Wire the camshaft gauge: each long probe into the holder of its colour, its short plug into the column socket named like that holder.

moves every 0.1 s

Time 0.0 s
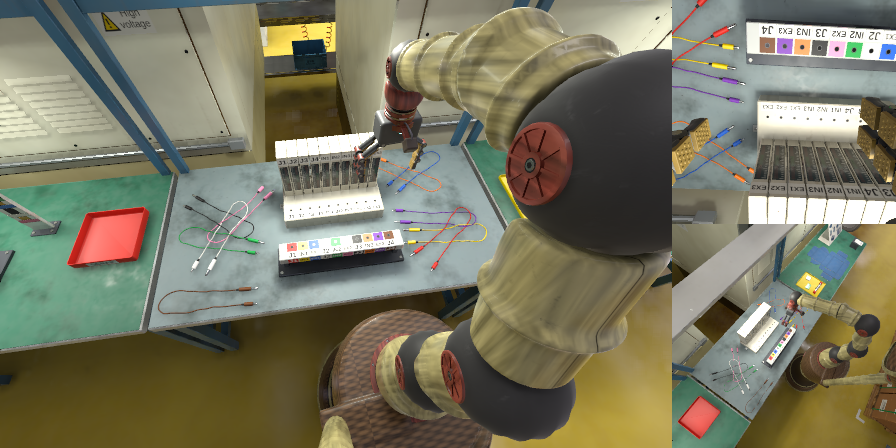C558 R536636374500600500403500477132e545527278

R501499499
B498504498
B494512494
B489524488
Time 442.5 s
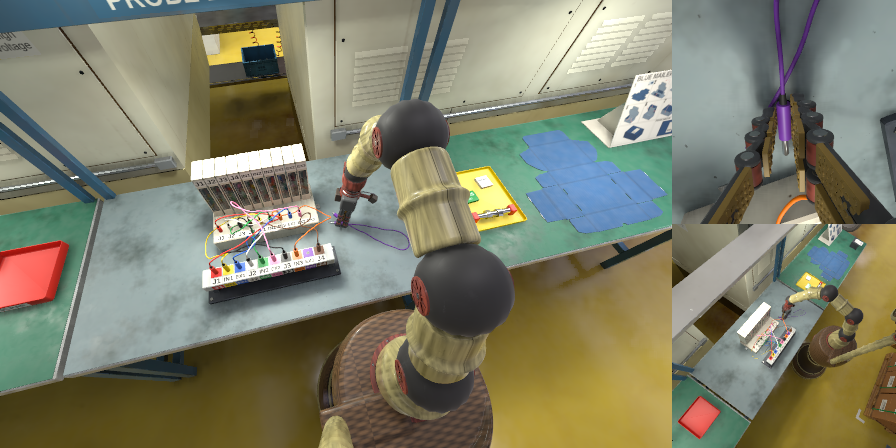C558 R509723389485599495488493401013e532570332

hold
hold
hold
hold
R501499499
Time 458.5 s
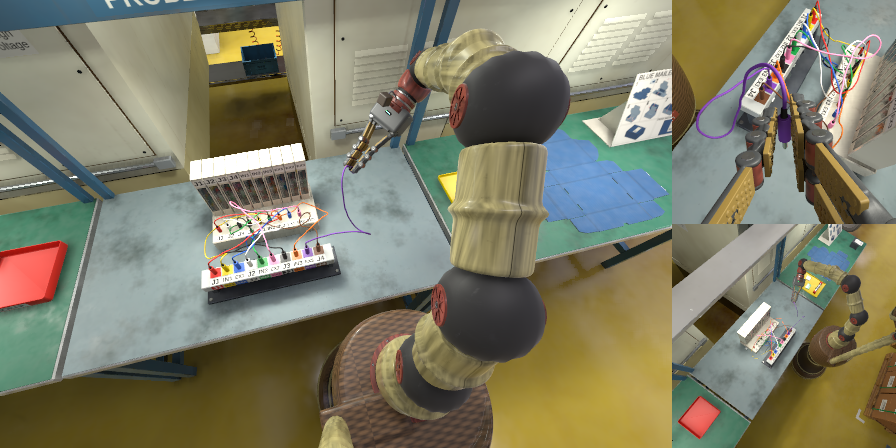C559 R515636381441567456434490574012e550546315

R463454498490514513500
R453463501491512512500
R445473503492511511500
R444481505494511509500
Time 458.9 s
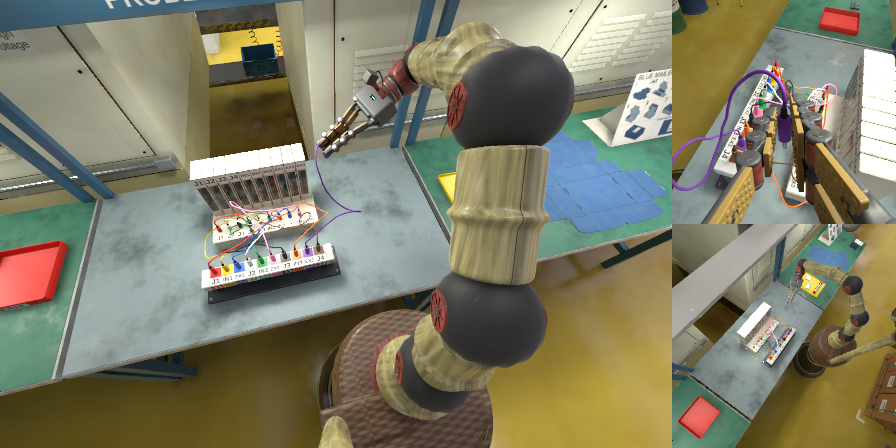C558 R495620382423550461450491586012e548544312

R452501506495511509500
R464522507496511508500
R480543507496512508500
R493552508496512507500
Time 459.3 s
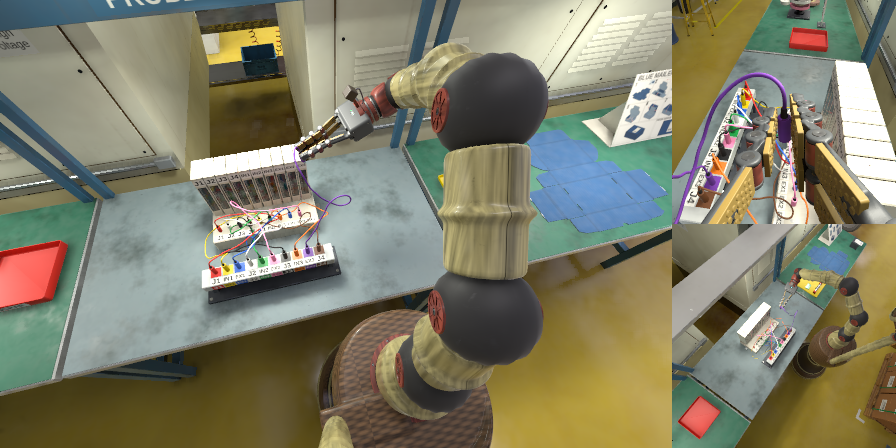C558 R483630385413540470464492593012e545546315

R501558508496512506500
R502558508497512505500
R501559506498511505500
R501558506498511504500
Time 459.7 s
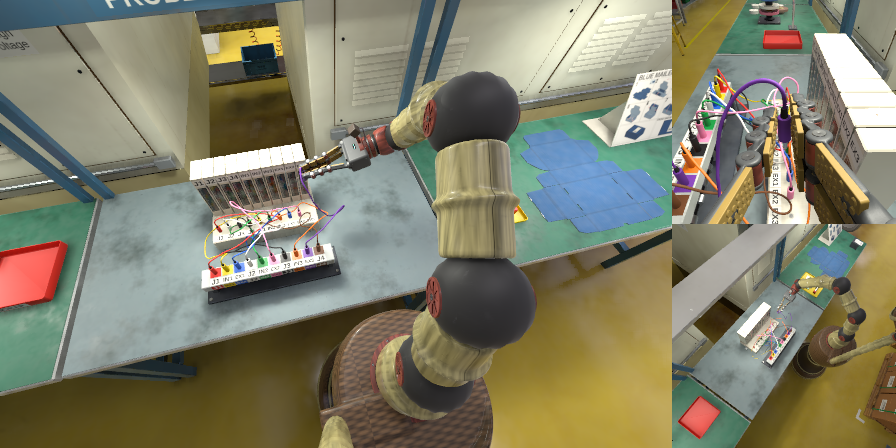C558 R483654388407531482480494598012e547557324

R500559506498510504500
R500558506498510503500
R500559504499509503500
R500557503499508504500
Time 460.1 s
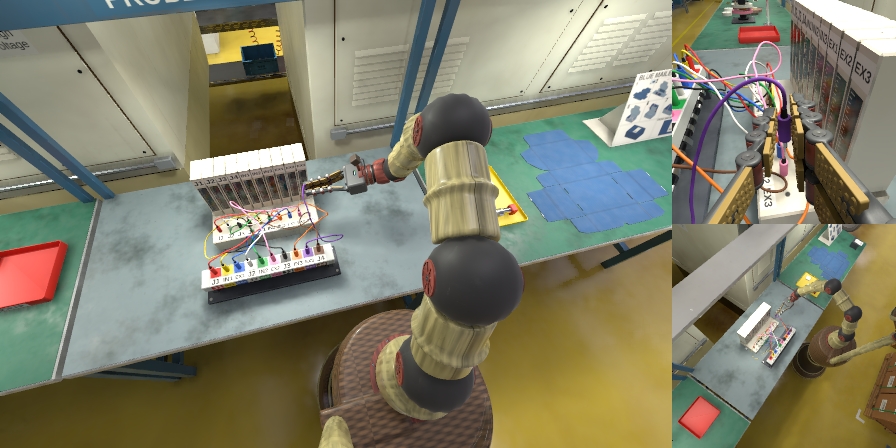C559 R483678390404526493492496600012e548571335

R500554501499507504500
R500548500499506504500
R500536500500505503500
R500525499500504502500
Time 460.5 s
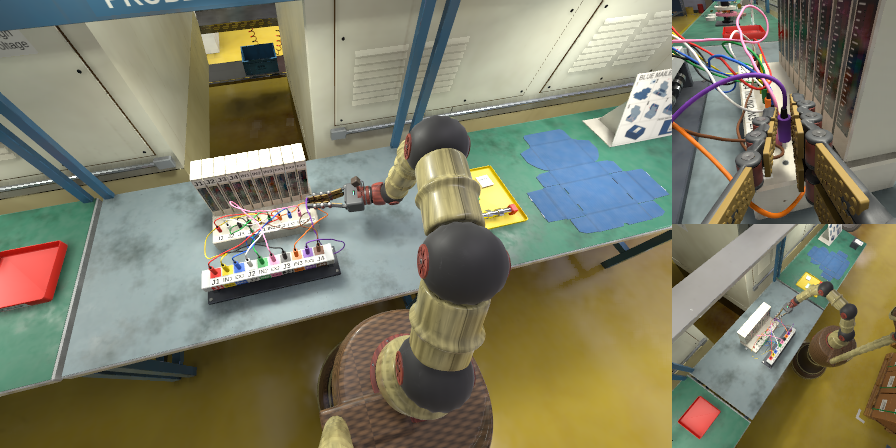C559 R482696391402520500500497600012e549587343

R501511499
hold
hold
R500499499
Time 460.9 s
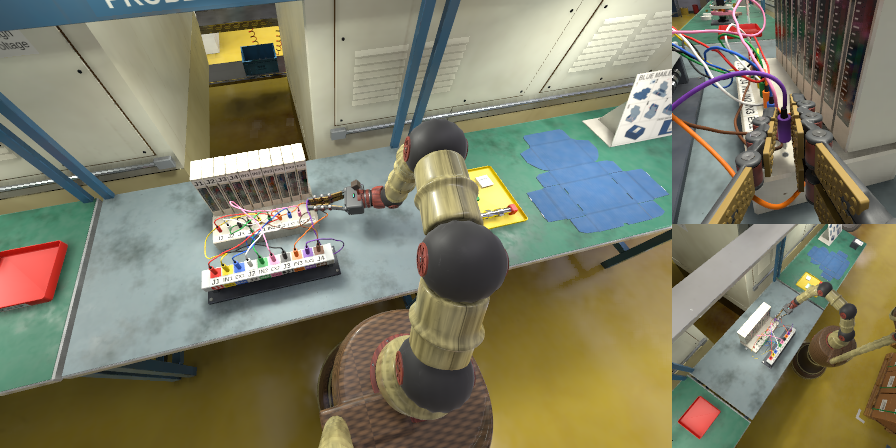C559 R483698391402520502501497600012e549589345

hold
R498500500
R494501502500500501500
R492503503
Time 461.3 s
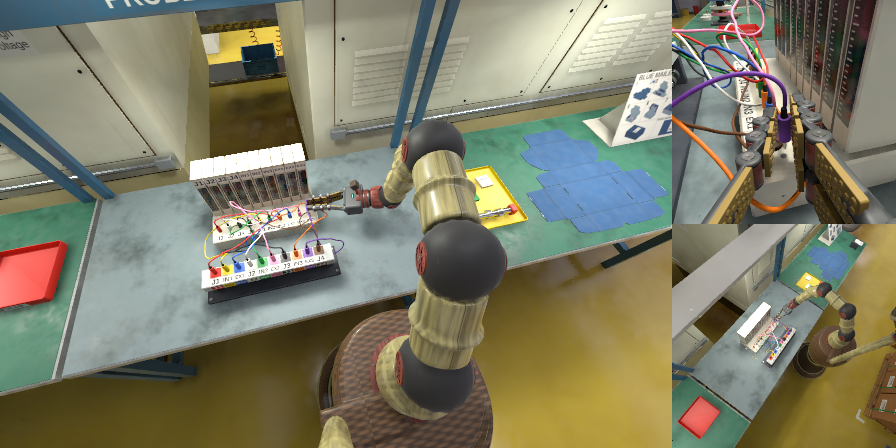C559 R481699392402520501501497600012e549590345

R492505501500500501500
R495504497
R498501492
R500498490
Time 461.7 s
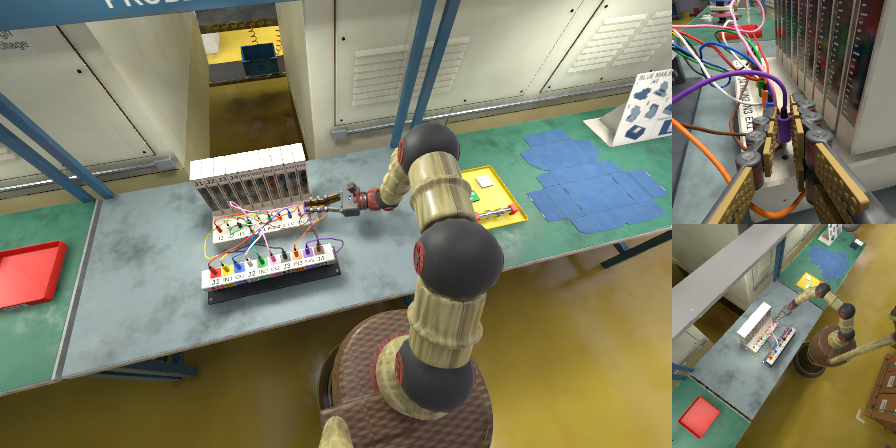C559 R479701390402519501501497600012e547592346

R501498488
R502499488
R503499488
R503498490
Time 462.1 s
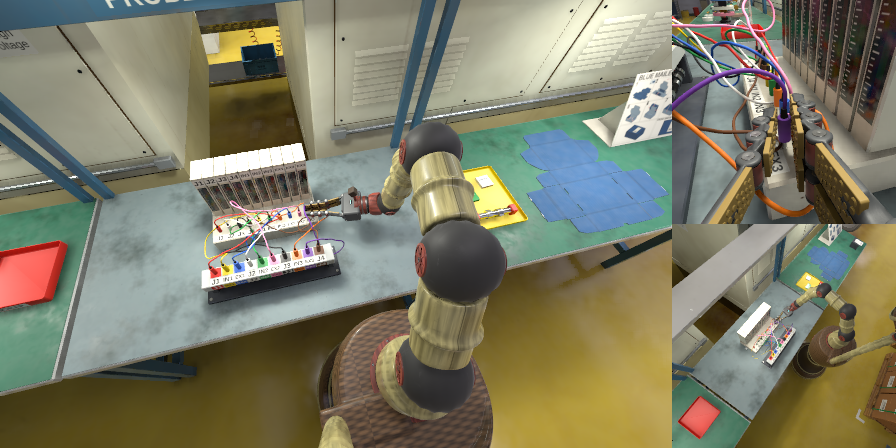C559 R480701387402519502501497600012e548591345

hold
R501498501500499500500
R501499507
R502499511
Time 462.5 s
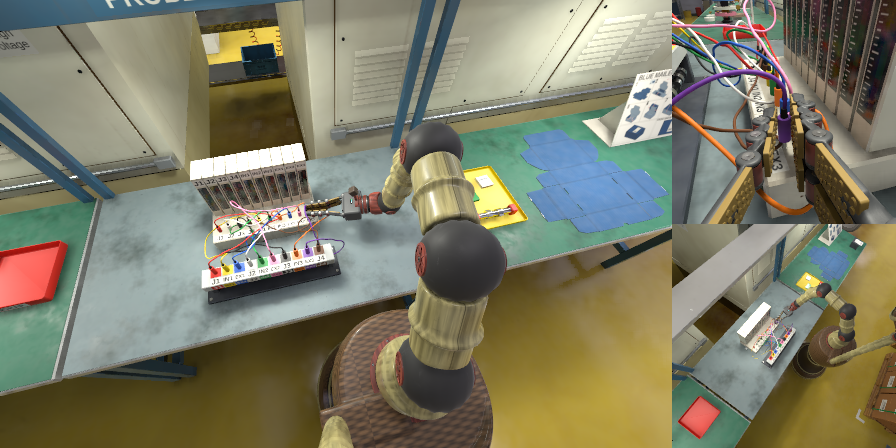C558 R480701387402519501500498600012e548591345

R504498512
R504498509
R504498506
R502499502500501500500
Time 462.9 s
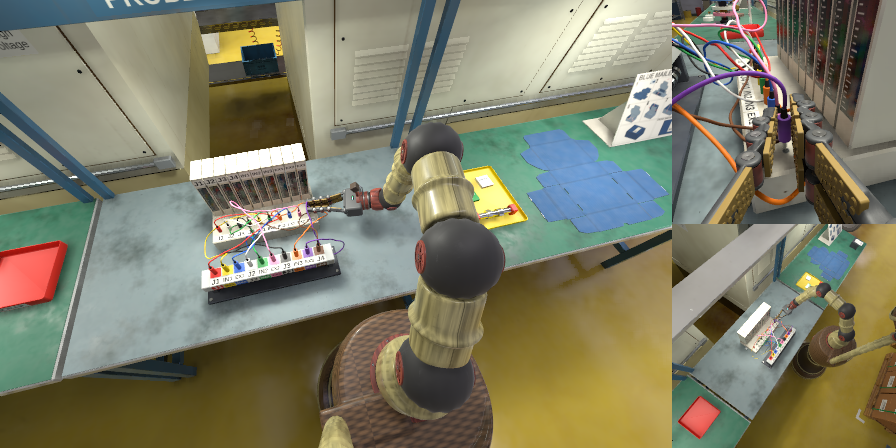C559 R482701391402519501500498600012e549592346

R501498500
hold
hold
hold
R500500499
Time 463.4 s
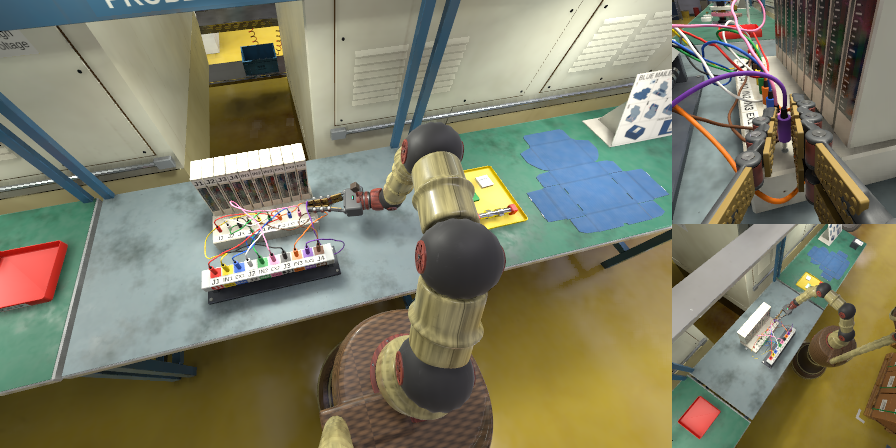C559 R482701391402519501501498600012e549592346

R500501499
R500503499
R501504499
R500506499
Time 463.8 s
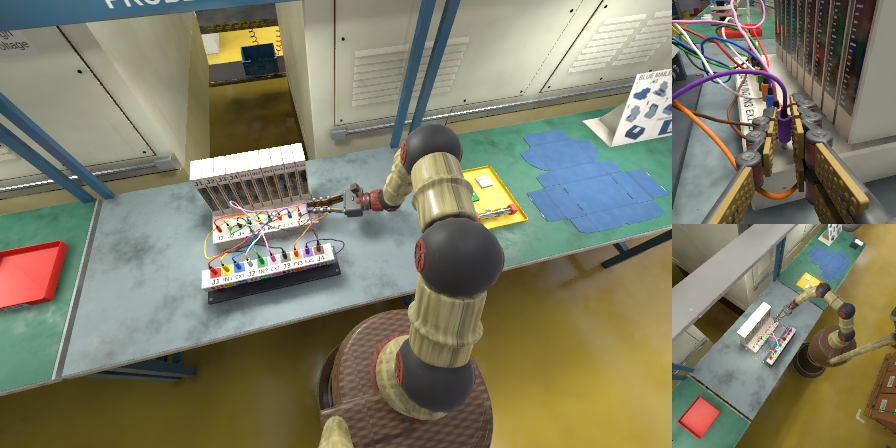C559 R482702391402519501501498600012e549594347

R500507499
R500508499
R500508499
R499510499
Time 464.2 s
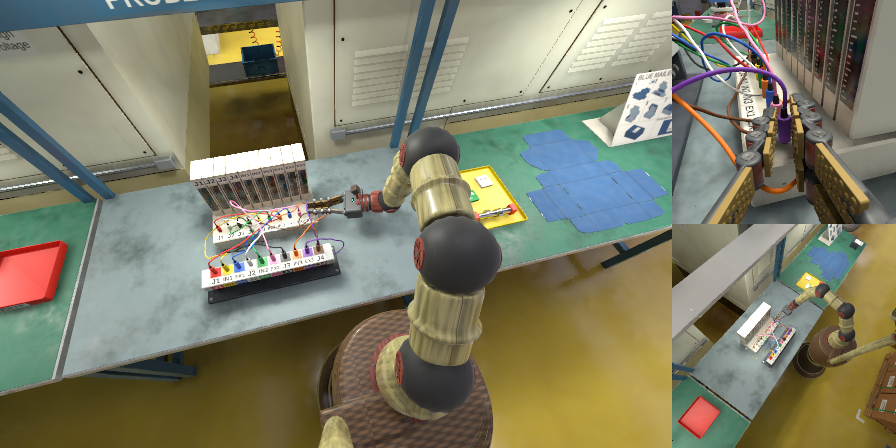C558 R482704392402518501501497600012e549596349

R499512499
R499510499
hold
hold
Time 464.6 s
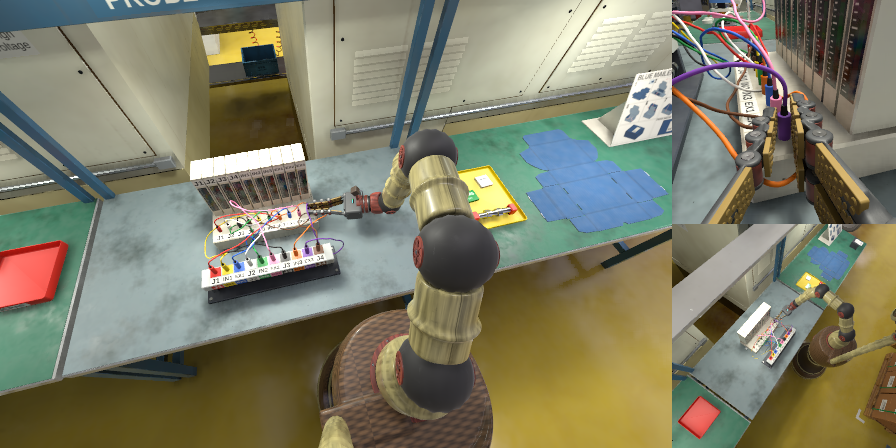C558 R482706392401517501501498600012e549599350

hold
R499502499
R499498498
hold
hold
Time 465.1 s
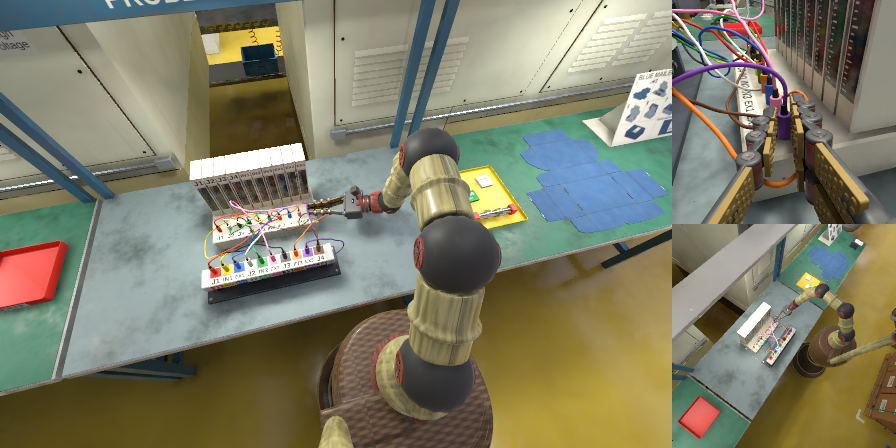C558 R482706391402519501501498600012e549597348

R499498499500500500511
R499499499
hold
R500498499
R505494499
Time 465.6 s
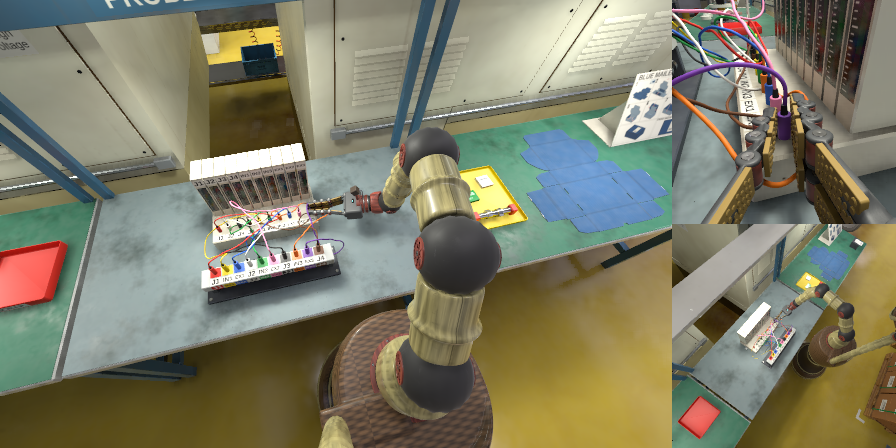C559 R482706391402519501501498600012e549597348

R512488498
R516476498
R516466499
R520461499
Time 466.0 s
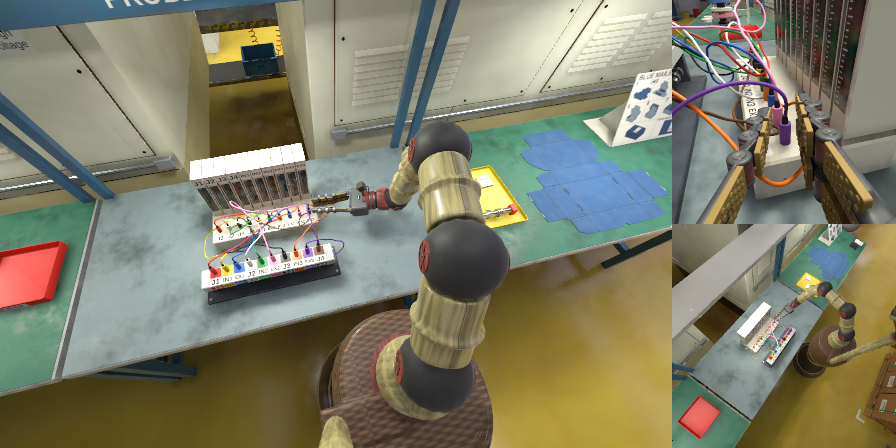C559 R486700391402519502501498600023e553590344

R527463499500499500540
R532470501500499500540
R534477504500499500540
R535481506500500500540
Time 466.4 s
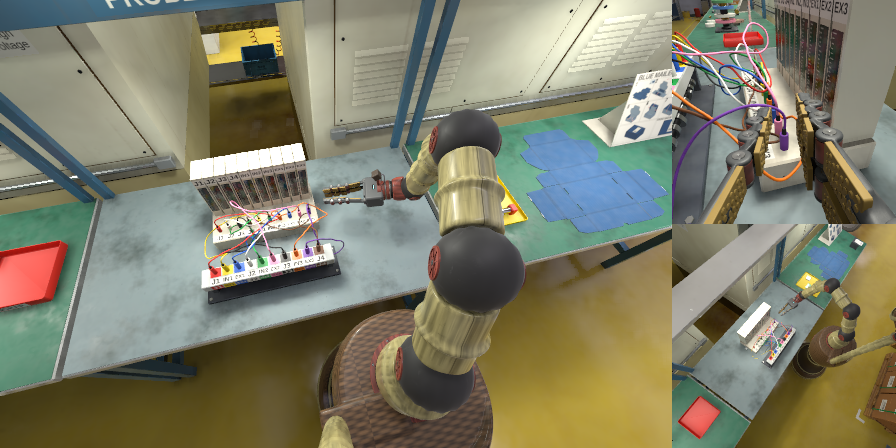C558 R497687392402519501501498600023e560581340

R535482506500500500540
R535481505500500500540
R534481504500499501539
R534481504
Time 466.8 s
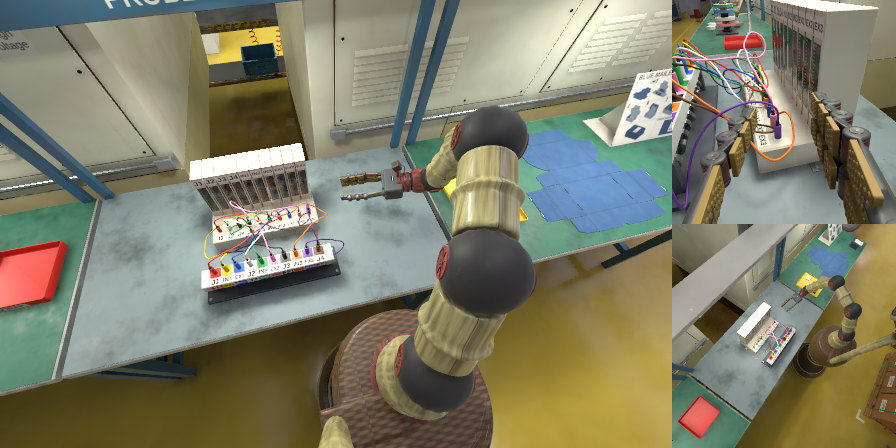C559 R513679394402519501501498600057e567578337

R534482505
R534481505
R531483504500500500540
R520488502500500500540
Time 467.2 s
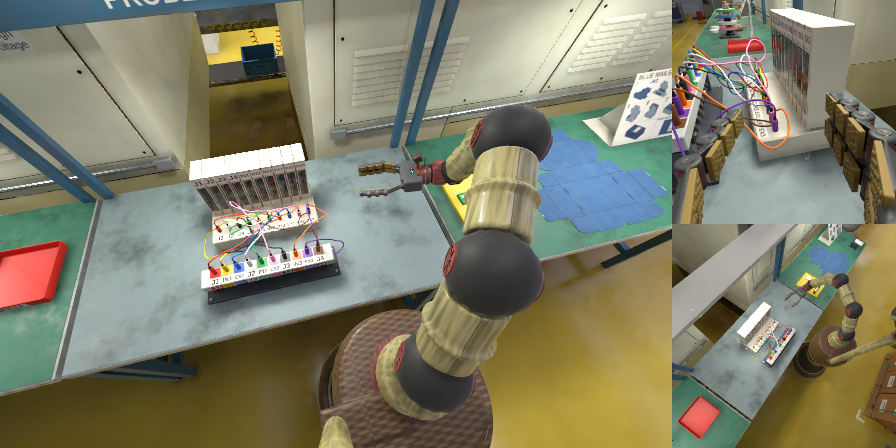C559 R527672396402519501501498600082e574576335

R507494500500500500540
R499499498500500500540
R498499499501500500535
hold
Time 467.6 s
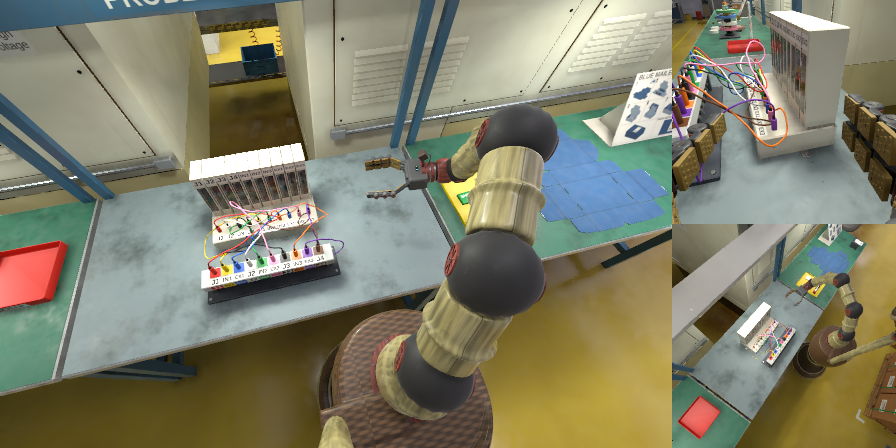C559 R529671397402519501501498600114e575575335

hold
hold
hold
hold
hold
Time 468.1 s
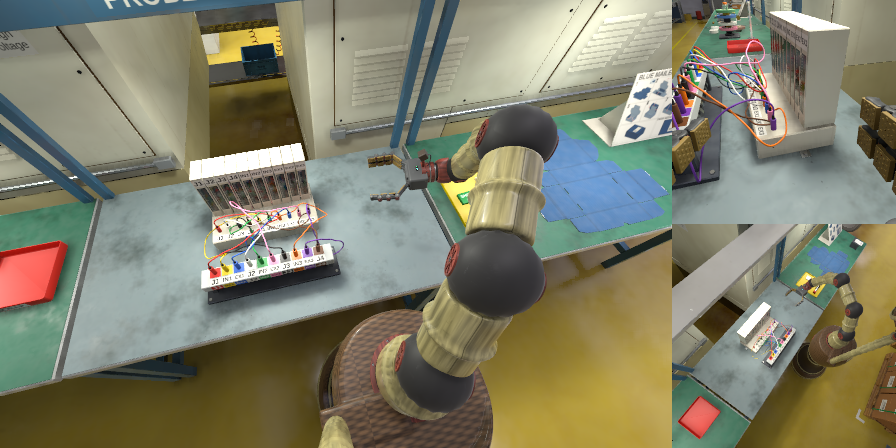C559 R529671397402519501501497600132e575576335

hold
hold
R499498498
R498498498
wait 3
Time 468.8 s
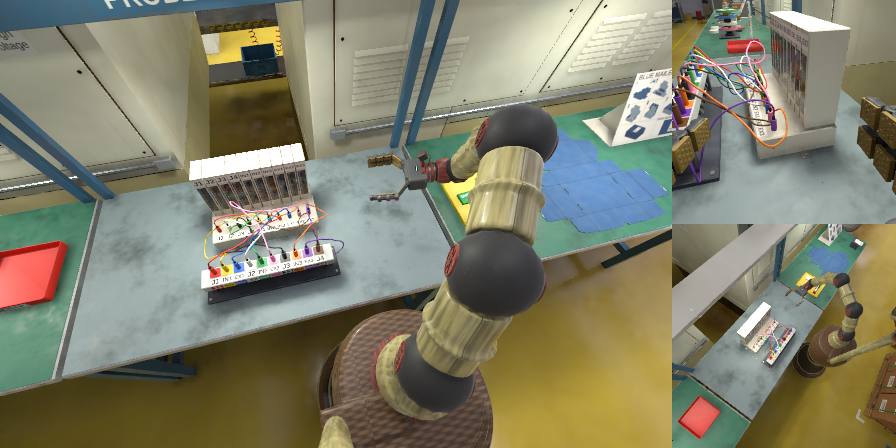C559 R529671397402519501501497600132e575575335

hold
hold
hold
hold
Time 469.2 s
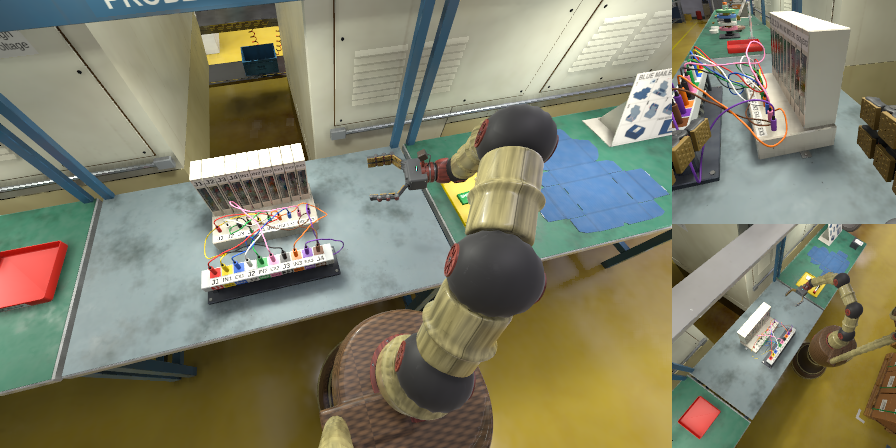C559 R529671397402519501501497600132e575575335

hold
hold
hold
hold
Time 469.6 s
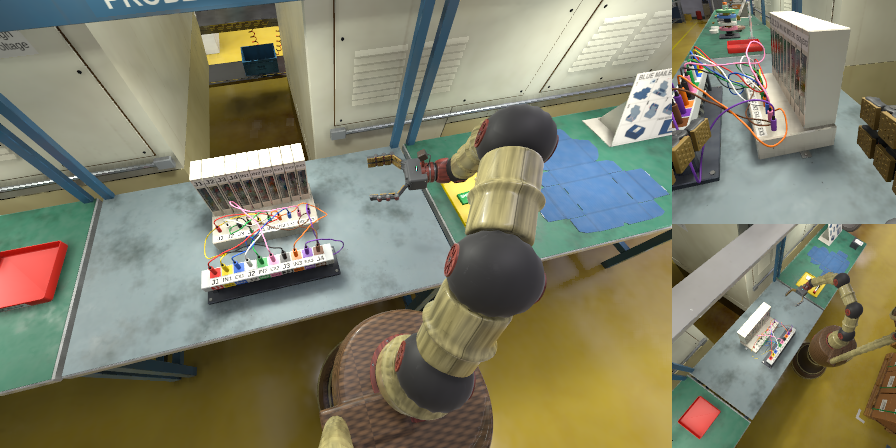C559 R529671397402519501501497600132e575575335

done
